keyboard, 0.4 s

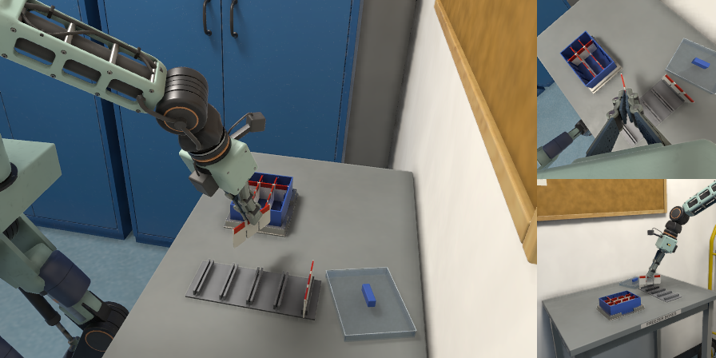R -20 490 691, 31 88 36, 77 -1 -64, 1. Base. Camera 608, 1 52 85, 100 -2 0

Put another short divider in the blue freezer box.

> d4 r2 w48 e16 l1 x1
